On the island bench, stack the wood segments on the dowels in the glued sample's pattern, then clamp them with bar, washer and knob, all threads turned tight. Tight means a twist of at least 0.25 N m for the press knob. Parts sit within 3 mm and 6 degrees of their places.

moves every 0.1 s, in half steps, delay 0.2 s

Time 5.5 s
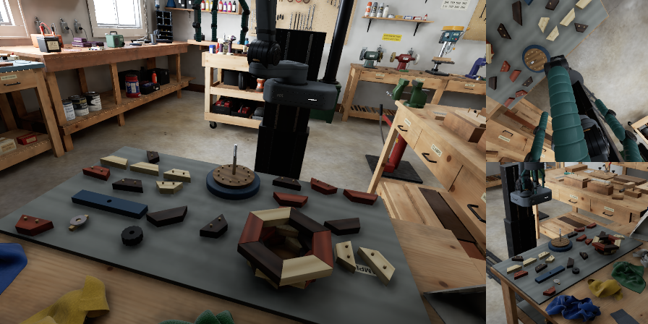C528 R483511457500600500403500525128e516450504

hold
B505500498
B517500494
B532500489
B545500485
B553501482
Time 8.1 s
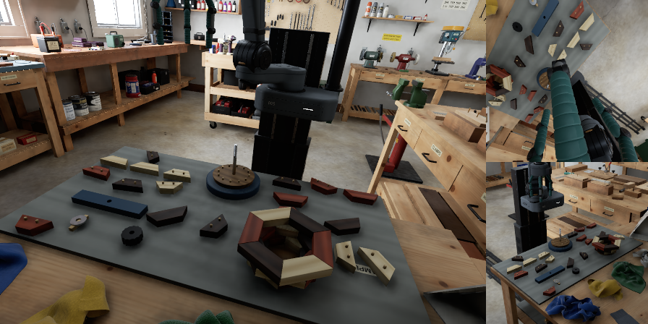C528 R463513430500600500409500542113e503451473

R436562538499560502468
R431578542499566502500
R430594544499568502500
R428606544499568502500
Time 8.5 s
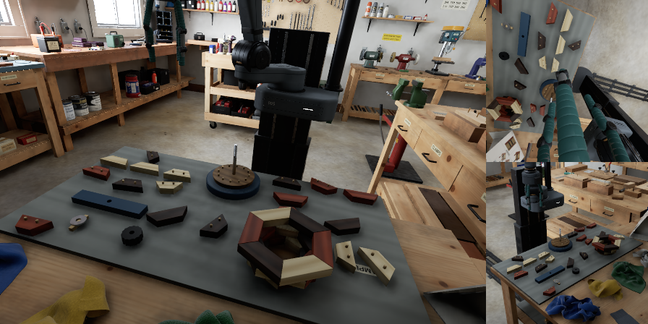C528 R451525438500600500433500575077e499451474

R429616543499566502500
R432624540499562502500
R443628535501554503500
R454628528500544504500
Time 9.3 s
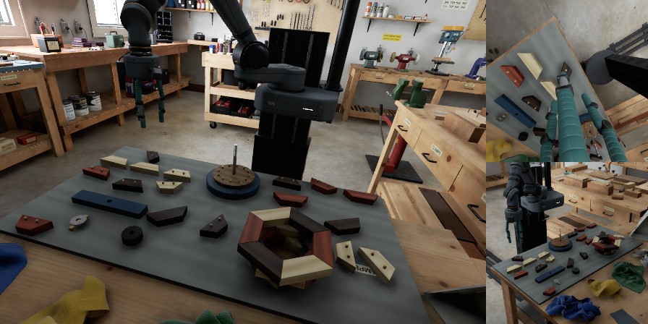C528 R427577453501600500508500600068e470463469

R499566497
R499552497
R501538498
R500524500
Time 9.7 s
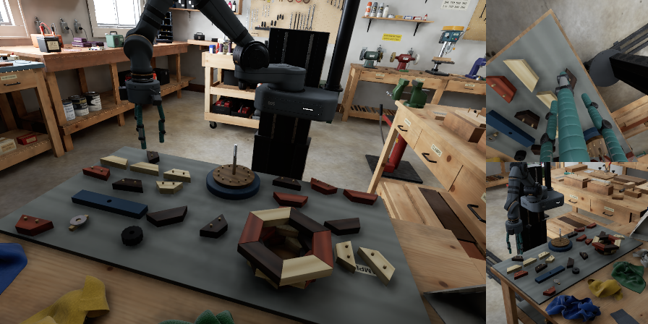C528 R426594453501600500510500599068e460472465

R500512500
hold
hold
hold
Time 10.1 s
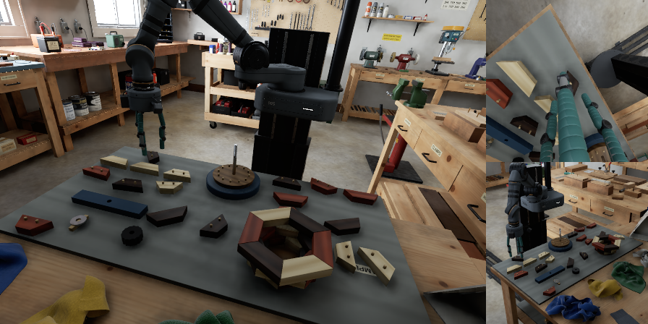C528 R426599453500600500510500600068e457475464

hold
R501508498
R501518498500498500500
R501528498
R498532499500500500475
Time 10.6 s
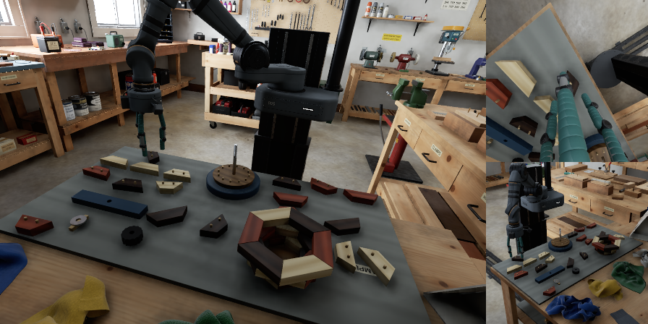C528 R426600453500600500510500600068e457475464

R498528499
R500520500
R502510501
hold
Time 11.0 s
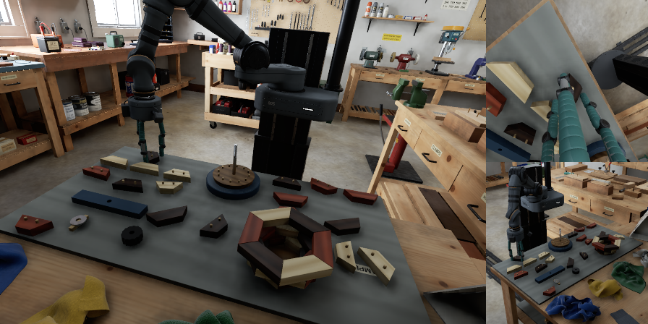C528 R426606453500600500509500600057e454480463

hold
R509496501500496500500
R521486501500488500500
R548462502500472500500
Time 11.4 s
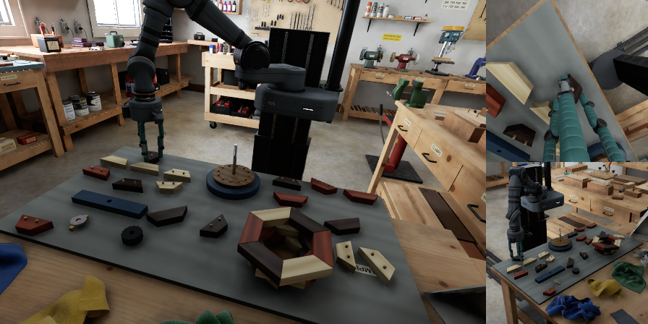C528 R426607453500600500509500600052e453481462

R582440501500454500500
R612436501500438500500
R624444502501432498500
R589468501502452497500
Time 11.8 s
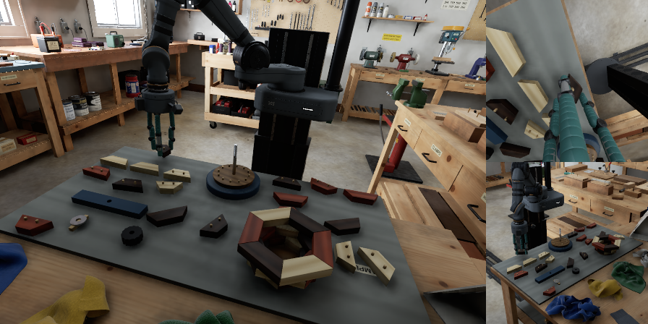C528 R439597453499600499482501598051e461471463

R545490500502474497500
R524500499502486497500
R522500499501488498500
R523498498501488498500
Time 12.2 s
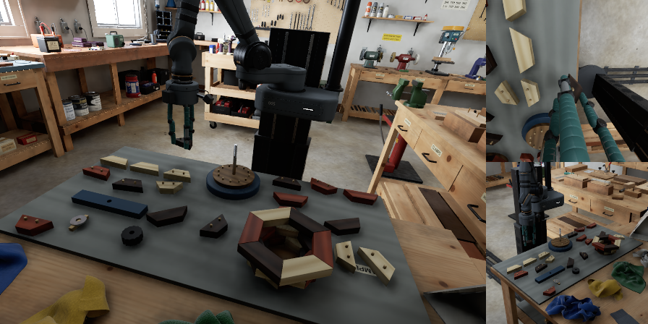C528 R456591453499600500452500588051e474461463

R523498498500488500500
R522500499500486500500e506496506
R518500497498486499500e503498514
R519498500498488499500e506500520
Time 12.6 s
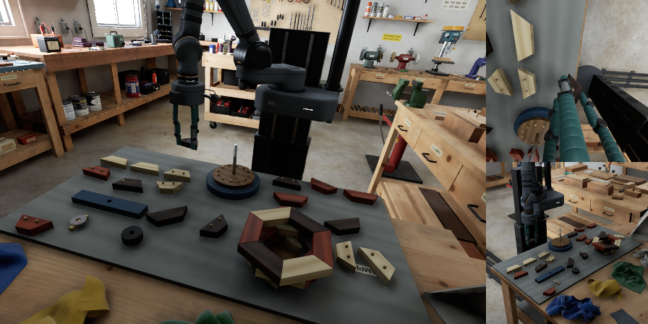C528 R461591453499600500444500583051e477461462

R523498500498488499500e512500526
R526498500498488499500e514500518
R526498500501488498500e515500507
R535500496501480498500e520500505
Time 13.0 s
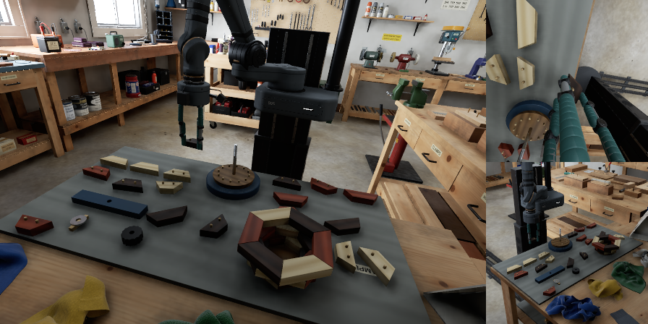C528 R465591453499600500436500577051e479460465

R552500492500470500500e534500507
R564500492498464499500e541498506
R568500493499462497500e541498509
R582500485501452498500e554502501
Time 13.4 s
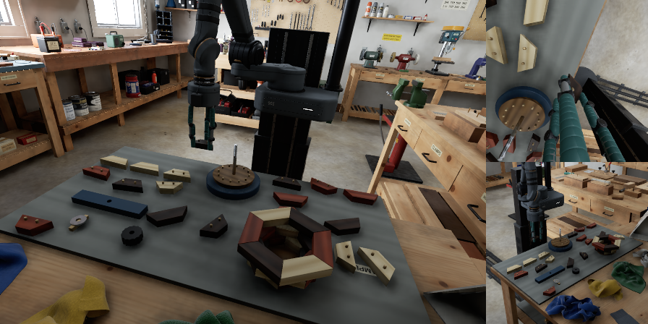C528 R474591452499600500424499565051e484460467

R610500474501436498500e573502489
R627500459499424497500
R629500444499420497500
R610500422501420498500
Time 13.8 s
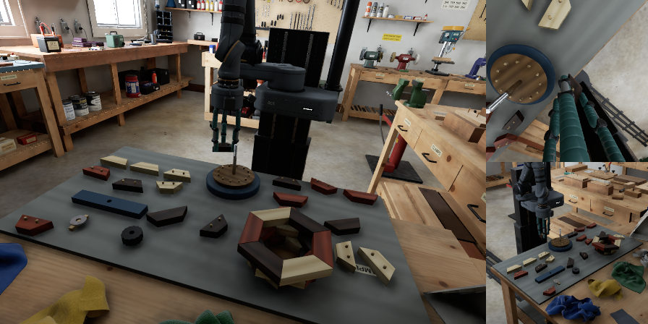C528 R495591447499600500404499529051e497460466

R585500397502420497500
R553500389500428496500
R517502397498440499500
R496506422497454501500
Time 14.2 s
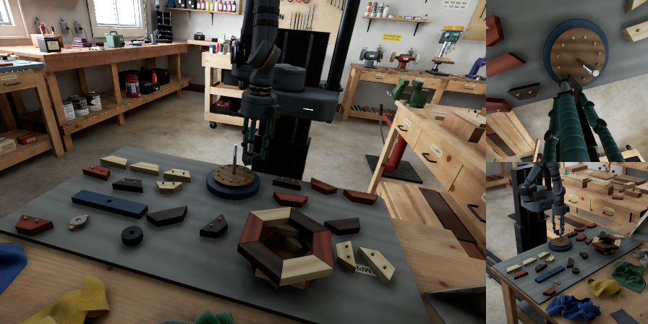C528 R517591429500600501405500470051e512461453

R491510457497474501500
R493510481497488501500
hold
hold
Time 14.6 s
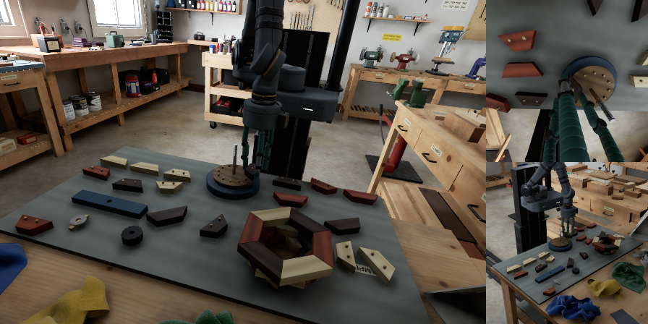C528 R517592415500600501417501444051e513465442

hold
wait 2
R497502501
R496504500
R493506500
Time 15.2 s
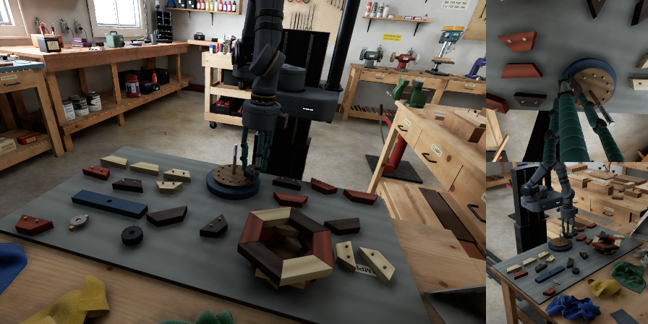C528 R516593415500600500418500443051e513466442

R493508500
R494508501
R497508501
R500512500
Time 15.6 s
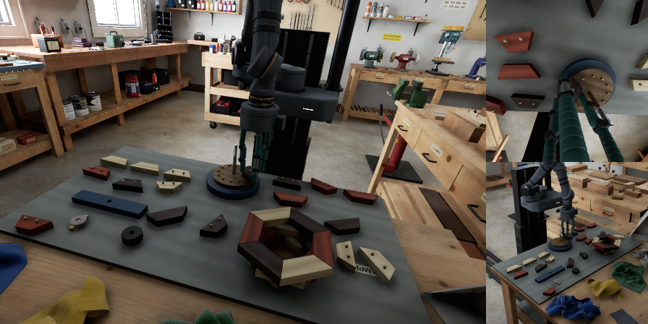C528 R515594415500600500417500444051e512467441

R500514500
R500516500
R500518500
R500514500
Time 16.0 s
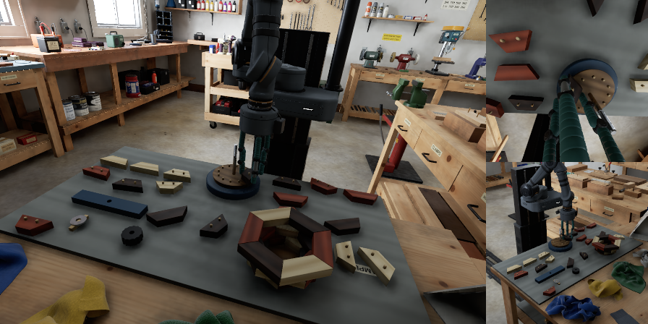C528 R515596415500600500417500444051e512468440

hold
hold
R501508498
R501502498501500498510
R501502498501500498509
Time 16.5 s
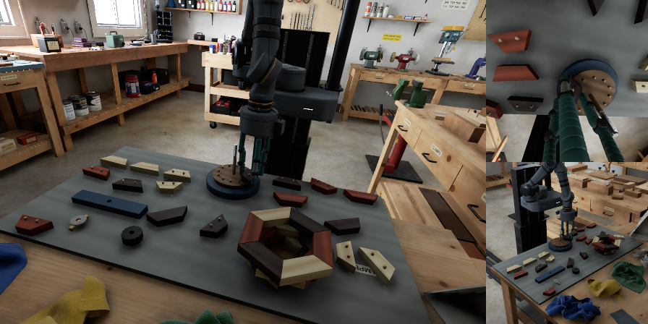C528 R515597415500600500417500444051e512469439

hold
hold
hold
hold
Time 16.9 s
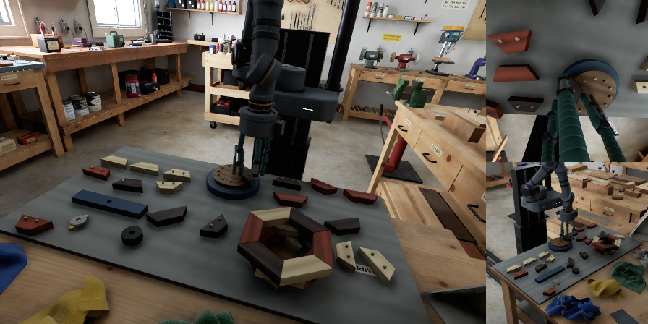C528 R515597415500600501418501443061e512469439

hold
R500492500
R500484500
R500466500
R503452499
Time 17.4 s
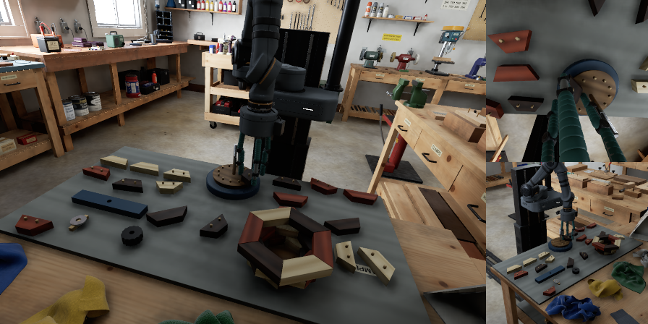C528 R515597415500600501417501444061e512468439

R510452492
R522464480500498500500
R545480457499494502500
R568494436501492503500
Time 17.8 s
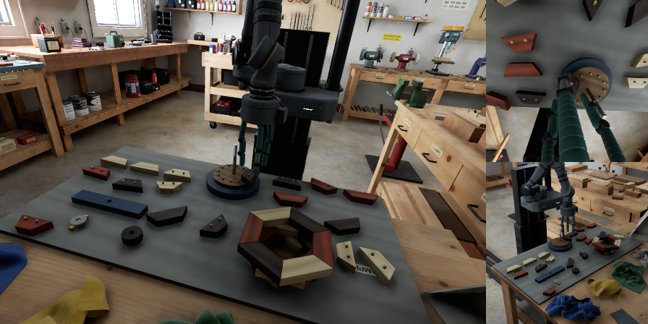C528 R516587414501600500417501444061e512463445

R586500419501492503500
R594502413501490503500
R596502409498488503500
R595504408498490503500
